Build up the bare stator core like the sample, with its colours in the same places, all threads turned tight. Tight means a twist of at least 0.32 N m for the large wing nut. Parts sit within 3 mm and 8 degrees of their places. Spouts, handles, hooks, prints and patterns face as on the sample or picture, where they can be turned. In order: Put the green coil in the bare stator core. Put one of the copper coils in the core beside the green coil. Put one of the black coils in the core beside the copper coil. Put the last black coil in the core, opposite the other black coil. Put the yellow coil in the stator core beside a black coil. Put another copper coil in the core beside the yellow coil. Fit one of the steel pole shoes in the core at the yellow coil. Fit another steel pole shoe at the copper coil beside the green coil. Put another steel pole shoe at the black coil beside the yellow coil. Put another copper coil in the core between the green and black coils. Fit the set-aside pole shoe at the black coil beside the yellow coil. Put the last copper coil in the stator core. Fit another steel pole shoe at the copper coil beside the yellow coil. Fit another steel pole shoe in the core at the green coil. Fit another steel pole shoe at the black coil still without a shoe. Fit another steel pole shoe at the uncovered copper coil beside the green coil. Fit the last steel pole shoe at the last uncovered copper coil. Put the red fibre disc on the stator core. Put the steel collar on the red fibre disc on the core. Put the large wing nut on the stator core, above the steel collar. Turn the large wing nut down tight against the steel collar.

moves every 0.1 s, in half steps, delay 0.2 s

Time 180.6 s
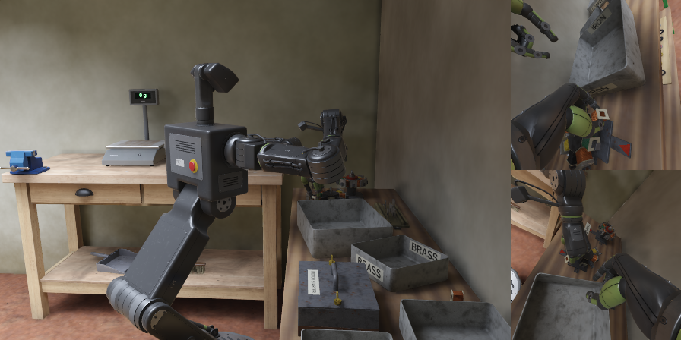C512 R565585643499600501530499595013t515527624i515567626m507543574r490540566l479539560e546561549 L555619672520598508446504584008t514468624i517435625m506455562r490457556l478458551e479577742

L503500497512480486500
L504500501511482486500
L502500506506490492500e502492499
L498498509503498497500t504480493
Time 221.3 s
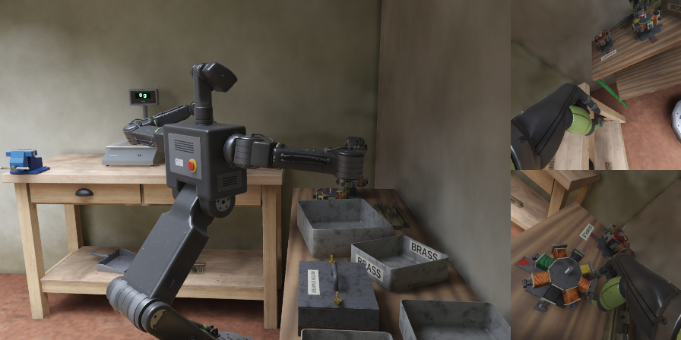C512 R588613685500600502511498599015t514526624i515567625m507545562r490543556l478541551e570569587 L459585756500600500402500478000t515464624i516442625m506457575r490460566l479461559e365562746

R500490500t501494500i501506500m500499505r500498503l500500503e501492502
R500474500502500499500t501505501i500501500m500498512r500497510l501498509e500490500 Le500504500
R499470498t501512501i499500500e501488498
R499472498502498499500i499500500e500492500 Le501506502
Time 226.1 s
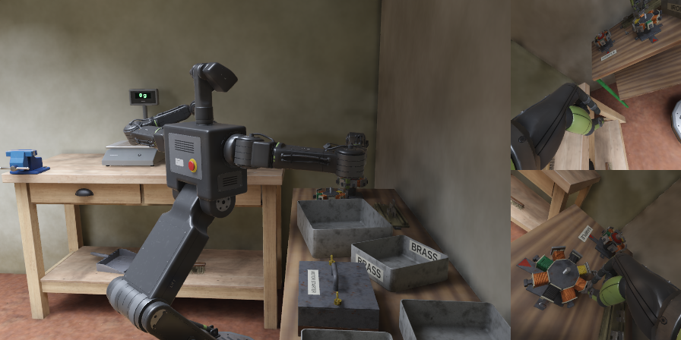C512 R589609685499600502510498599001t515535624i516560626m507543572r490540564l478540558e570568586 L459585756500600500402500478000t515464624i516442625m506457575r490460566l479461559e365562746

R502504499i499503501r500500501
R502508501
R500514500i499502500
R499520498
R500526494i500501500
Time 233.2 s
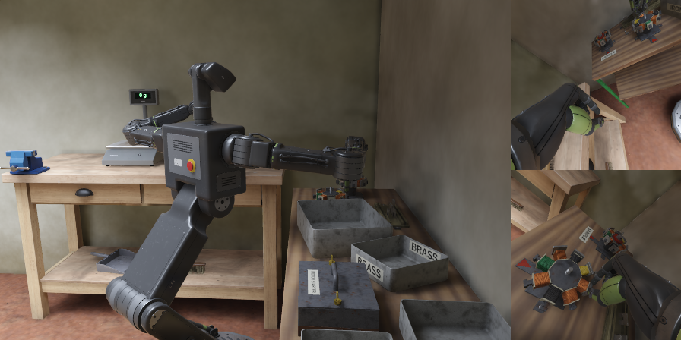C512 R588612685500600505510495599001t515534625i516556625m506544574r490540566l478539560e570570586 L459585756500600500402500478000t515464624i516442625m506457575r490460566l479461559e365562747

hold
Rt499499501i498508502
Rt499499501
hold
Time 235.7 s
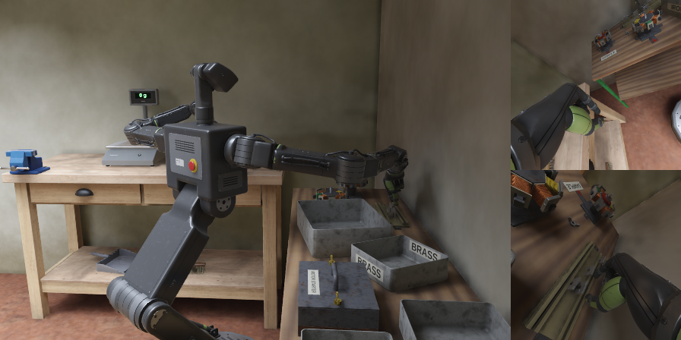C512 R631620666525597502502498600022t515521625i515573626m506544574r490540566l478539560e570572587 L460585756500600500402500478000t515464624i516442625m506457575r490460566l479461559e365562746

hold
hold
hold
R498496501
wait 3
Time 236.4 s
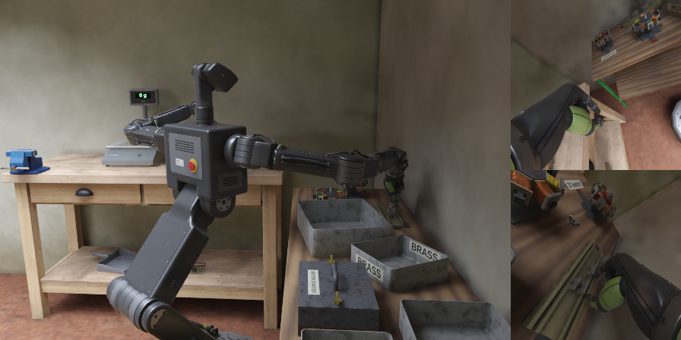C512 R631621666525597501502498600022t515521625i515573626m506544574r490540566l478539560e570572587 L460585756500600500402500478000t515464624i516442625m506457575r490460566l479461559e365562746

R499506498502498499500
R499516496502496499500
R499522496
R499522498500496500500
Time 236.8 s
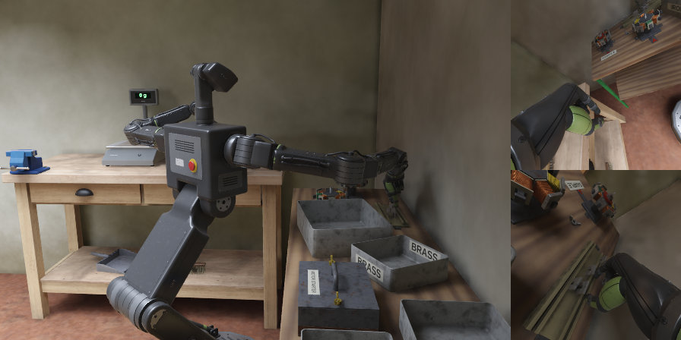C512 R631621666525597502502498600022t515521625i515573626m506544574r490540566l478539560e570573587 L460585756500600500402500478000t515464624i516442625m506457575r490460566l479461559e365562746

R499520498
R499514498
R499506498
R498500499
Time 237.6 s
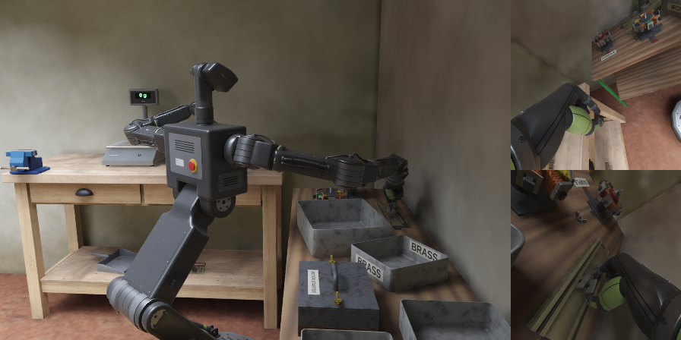C512 R631628666525597503499497600022t515521625i515573626m506544574r490540566l478539560e570575587 L460585756500600500402500478000t515464624i516442625m506457575r490460566l479461559e365562746

Rt500503499i500496499
Rt501509498i501491498m500500499r500500499l500500499
Rt501515496i502485496m500500497r500500497l501500497
Rt501517495i502484495
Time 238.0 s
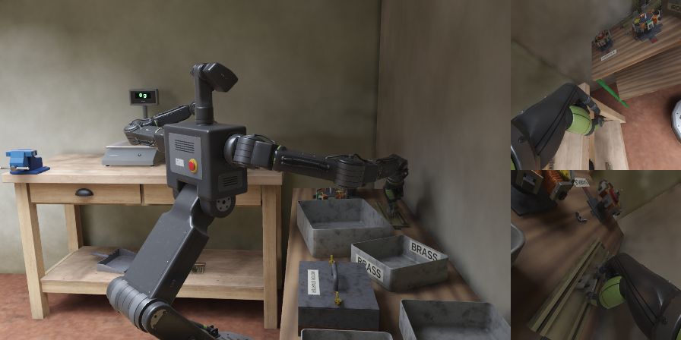C512 R631628666525597503499497600016t515525625i515569626m506544574r490540566l478539560e570575587 L460585756500600500402500478000t515464624i516442625m506457575r490460566l479461559e365562746

Ri502483495m500500497r500500497l501501497
Rm500500497r500500497l501501497
Rm500500497
Rm500500497r500500497l500500498
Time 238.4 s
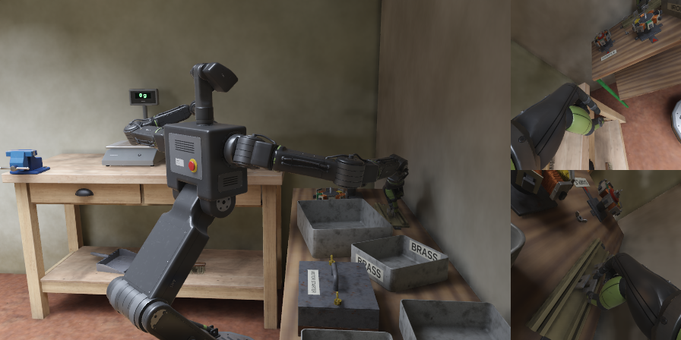C512 R631628666525597503499497600014t515526624i515568625m506544570r490540562l479539556e570575587 L460585756500600500402500478000t515464624i516442625m506457575r490460566l479461559e365562746

R499496498
R499486498m500500497r499501497l500500498
R498472499
R496456501501502498500m500500497l500501498
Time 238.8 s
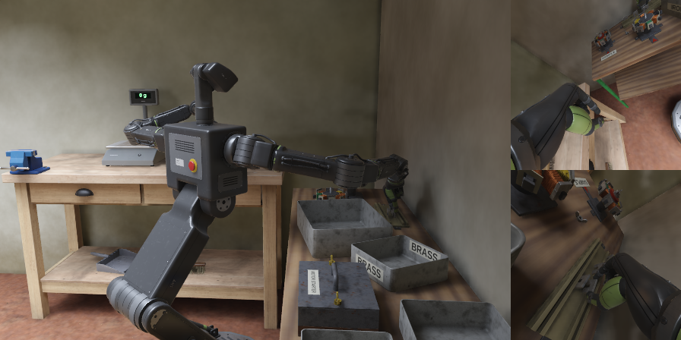C512 R631627666525597503499498600014t515526624i515568625m506544567r491540559l479540553e570575587 L460585756500600500402500478000t515464624i516442625m506457575r490460566l479461559e365562746

R490442503
R467432508500502494500m500501498r500501499l500501499e497468476
R444426515500502492500
R427434520499502490500
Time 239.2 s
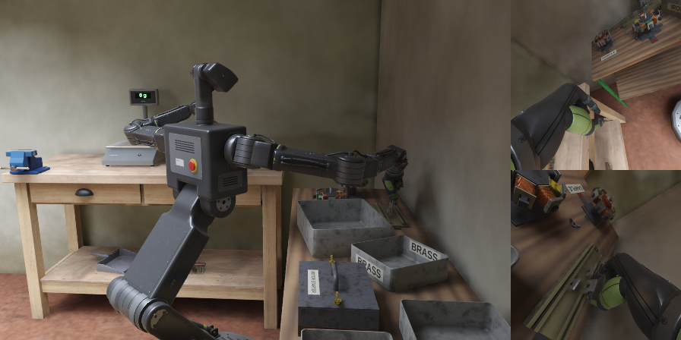C512 R630619666526597503500497600014t515526624i515568625m506544564r490541557l478541551e569573586 L460585756500600500402500478000t515464624i516442625m506457575r490460566l479461559e365562746

R417446523499504490500r500501499l500501500
R411458523501504489500
R407466526500504487500
R404472527498504488500
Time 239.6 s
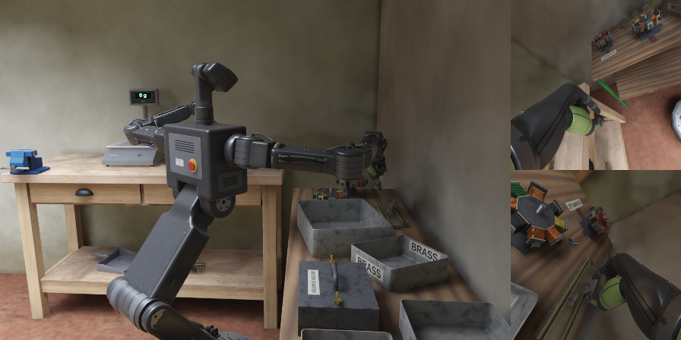C512 R613604671534594502502497600015t515526624i515568625m506545563r490542556l478542551e568567579 L459585756500600500402500478000t515464624i516442625m506457575r490460566l479461559e365562746

R402476527499504490500
R402482529501504489500
R402488529501502489500e511494530
R402494527498502488500e515494543
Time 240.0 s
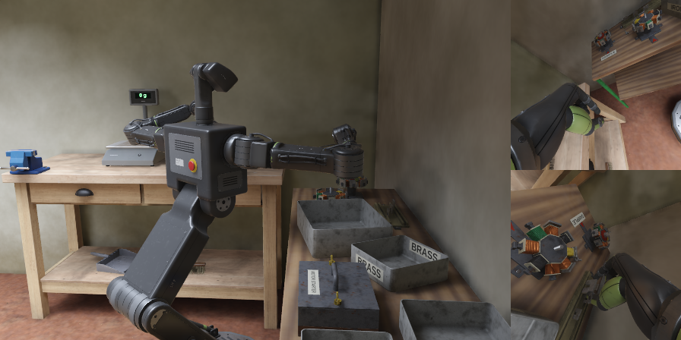C512 R595599676542591500504498600015t515526624i515568625m506545563r490543556l478542551e567565578 L459585756500600500402500478000t515464624i516442625m506457575r490460566l479461559e365562746

R402498527498504488500e519498557
R404506527500504487500
R406516526500504487500
R415532523499504490500
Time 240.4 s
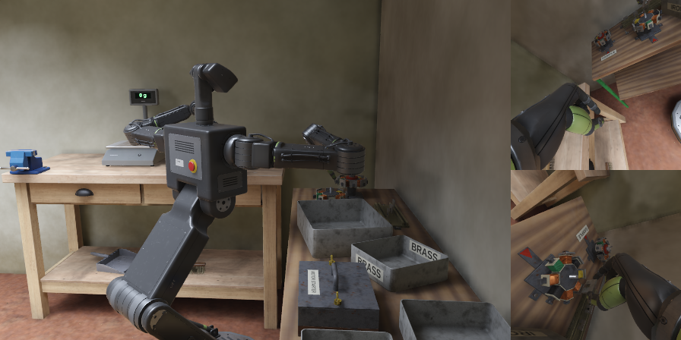C512 R571598683551586498506498600015t515526624i515568625m506545563r490543556l478542551e570565586 L459585756500600500402500478000t515464624i516442625m506457575r490460566l479461559e365563747

R429542521499504490500
R455540511
R480532504499500498500
R495518497
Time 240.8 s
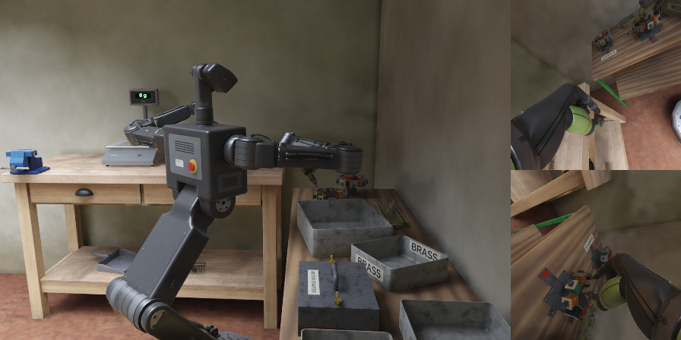C512 R554606689558582496509498600015t515526624i515568625m506545563r490543556l478542551e573569605 L459585756500600500402500478000t515464624i516442625m506457575r490460566l479461559e365563747

hold
R501500498500500500500
hold
hold
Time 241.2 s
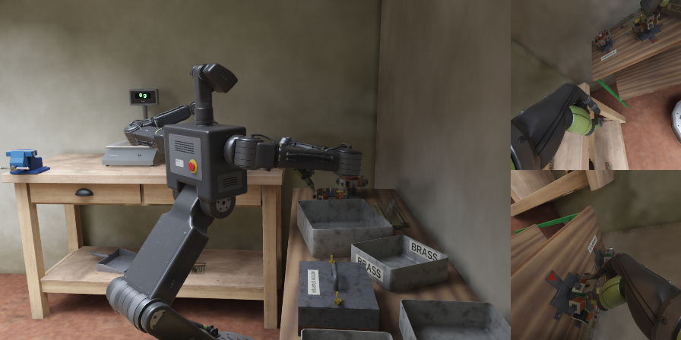C512 R553609689558581496509498600015t515526624i515568625m506545563r490543556l478542551e573572608 L459585756500600500402500478000t515464624i516442625m506457575r490460566l479461559e365563747

R501502498499498498500
R503508495498498499500
R503512495498498499500
R503510497
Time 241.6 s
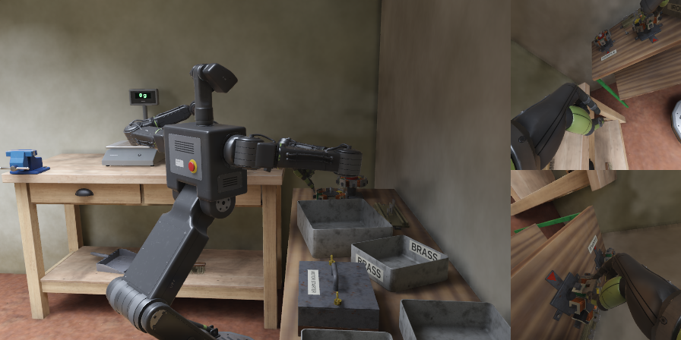C512 R553609689559581496509499600015t515526624i515568625m506545563r490543556l478542551e573572608 L459585756500600500402500478000t515464624i516442625m506457575r490460566l479461559e365563747

R501508498500498500500
hold
R499502498
R498504499501500502500
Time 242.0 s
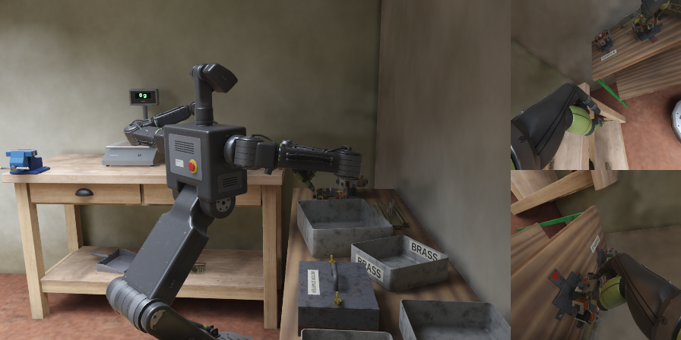C512 R553612688559581496507500600015t515526624i515568625m506545563r490543556l478542551e573573607 L459585756500600500402500478000t515464624i516442625m506457575r490460566l479461559e365563747

R501502498501500510500
R510500497501500523500
R515500495503500530500
R515502495503500532500
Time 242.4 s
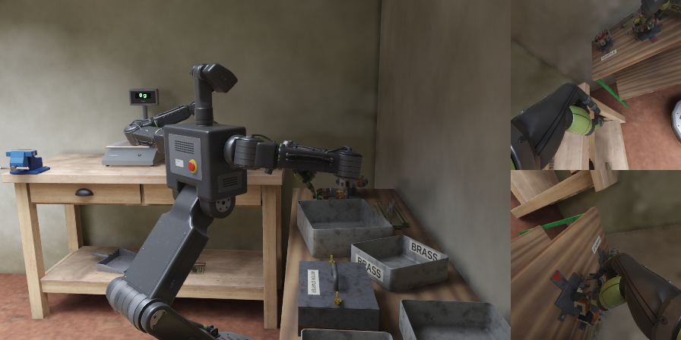C512 R553613689554584496507500600015t515526624i515568625m506545563r490543556l478542551e573573606 L459585756500600500402500478000t515464624i516442625m506457575r490460566l479461559e365563747

R515506495502500535500
R515510495502500533500
R511510495501500523500e496494472
hold
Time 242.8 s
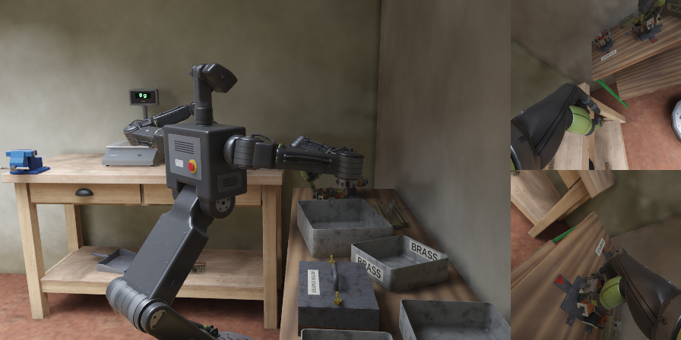C512 R555613688533594499507499600015t513527624i515568625m506545563r490543556l478542551e572572597 L459585756500600500402500478000t515464624i516442625m506457575r490460566l479461559e365563747

R503510495
R503510495
R503510495t504520495i504479494m500500501
R504518493t505532488i506467486r500500501l501499501
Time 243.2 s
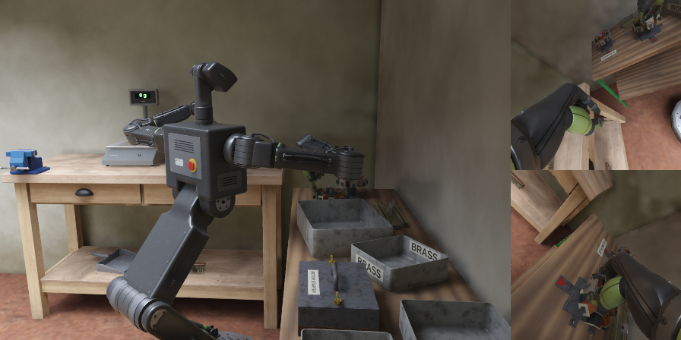C512 R556613688526596499507499600014t513527624i515568625m506545563r490543556l478542551e572571594 L459585756500600500402500478000t515464624i516442625m506457575r490460566l479461559e365562746

R505526488t507540482i508459480
R503530489i507459479
R503534491t507540482i507459480m500500499r500501499l500501499
R504530493t508540481
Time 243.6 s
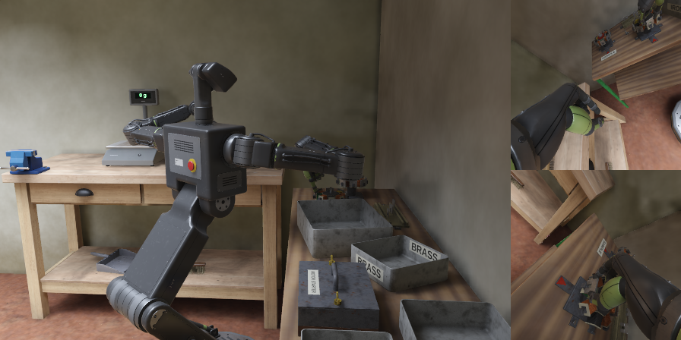C512 R556614688527596500507498600013t512528623i515568625m506545563r490542557l478541552e571571593 L459585756500600500402500478000t515464624i516442625m506457575r490460566l479461559e365562746

R504528493
hold
hold
R503520495t508536484i507459481
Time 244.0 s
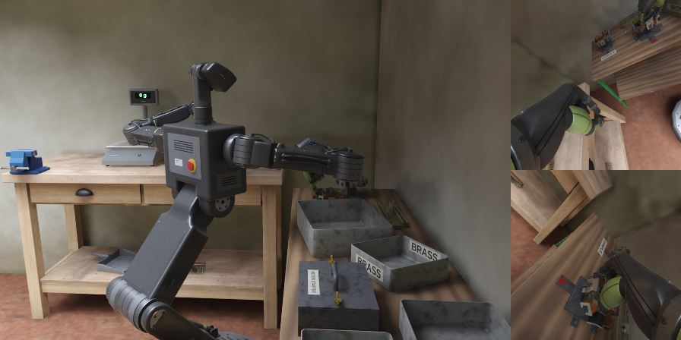C512 R556614688527596501507497600012t511530623i515570625m506545563r490543556l478542551e571572592 L459585756500600500402500478000t515464624i516442625m506457575r490460566l479461559e365562746

R503514497t506527490i505469489
R501508498t502509498i501489498
R499502498t500499500i497501500
Rt500494500i496506500
R504498501t501493500i498508500
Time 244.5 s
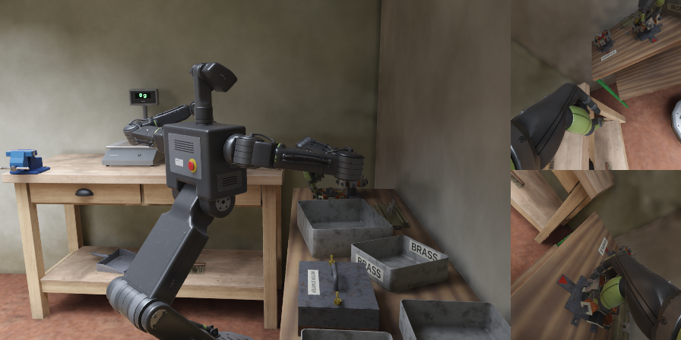C512 R556614688526597499507499600009t510532622i519567626m506545563r490543556l478542551e571572593 L459585756500600500402500478000t515464624i516442625m506457575r490460566l479461559e365562746

R504496501501502502500t502490501i497510500m500499505r500498504l500498503
R504490501502502508500t503493502i497509500m500498507r500499503l500499503
R504486499501500516500t503496502i498503500m500498508r500498506l501498506
R506482498503500524500t503506501i501494500m500500507r500498508l501498507
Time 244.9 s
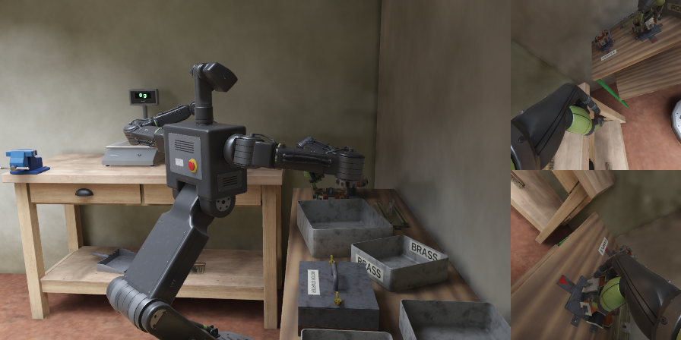C512 R556614688525597499507499600022t512523623i515576625m506544565r490542558l478541552e571572593 L459585756500600500402500478000t515464624i516442625m506457575r490460566l479461559e365562746

R508478500504502526500t502513500i501488500r500499506
R508478500503502524500t501513500i501488500
R504484501502502520500t500504500i500488500
R502490501502502512500t500504500i500495500
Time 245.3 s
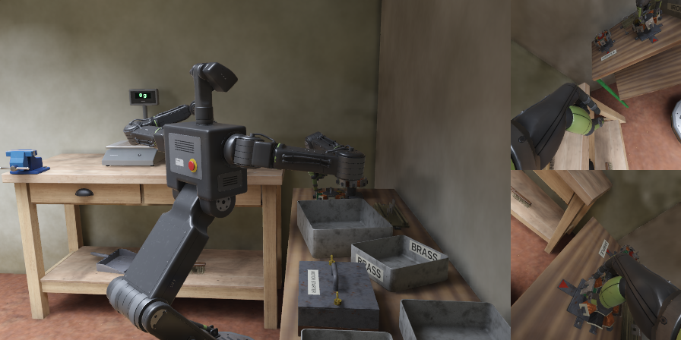C512 R557610688508600501508498600012t515529624i515570625m506543574r490540566l479539560e571570590 L459585756500600500402500478000t515464624i516442625m506457575r490460566l479461559e365562746

R502494499502500506500i500494500
R499496498501500502500t501507498i501494498l500500499
Rt500501500i500498500
R499500498
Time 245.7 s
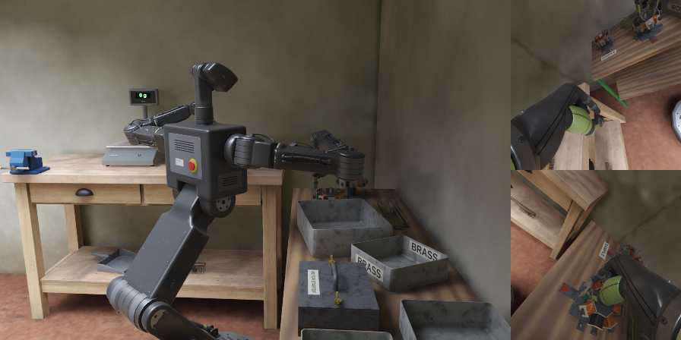C512 R557608689499600502509498600002t515534625i515560626m506544574r490540566l479539560e571570589 L459585756500600500402500478000t515464624i516442625m506457575r490460566l479461559e365562746

Ri500501501
Rl500500501
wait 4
R501500498
hold
hold
hold
R501504496
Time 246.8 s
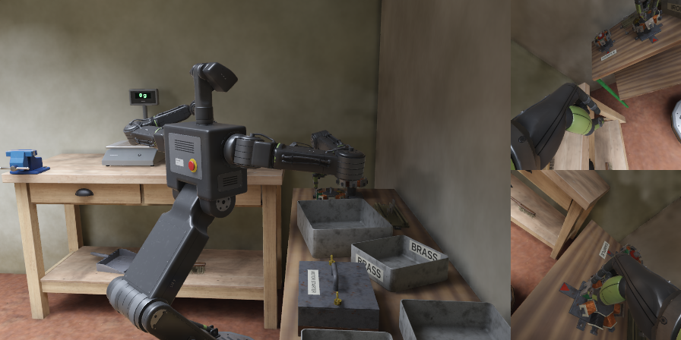C512 R557608688499600502509498600001t515535625i516559626m506544574r490540566l478539560e571570589 L459585756500600500402500478000t515464624i516442625m506457575r490460566l479461559e365562746

R500508494
R500512492
R497514490
R497520490
R500530492
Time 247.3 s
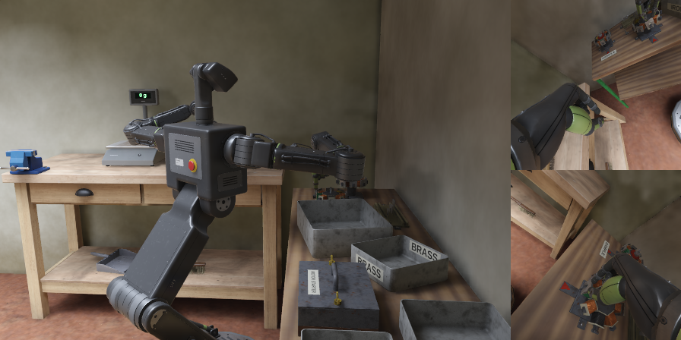C512 R558610688500600502509498600001t515536624i516559626m506544574r490540566l478539560e570570588 L459585756500600500402500478000t515464624i516442625m506457575r490460566l479461559e365562746

R500536492t500498500
R500542492
R501546489i500497499
R502552487
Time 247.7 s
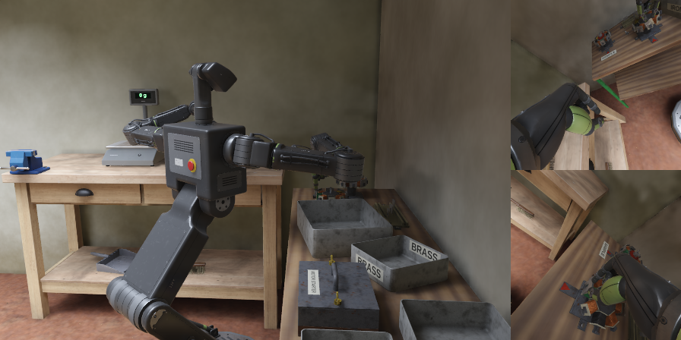C512 R557610688501600505509495599003t514534624i516561626m506544574r490540566l478539560e570571587 L459585756500600500402500478000t515464624i516442625m506457575r490460566l479461559e365562746

hold
Rt501507498i501495499m500500499r500500499l501501498
Rm500500497r500500497
Rl501500497
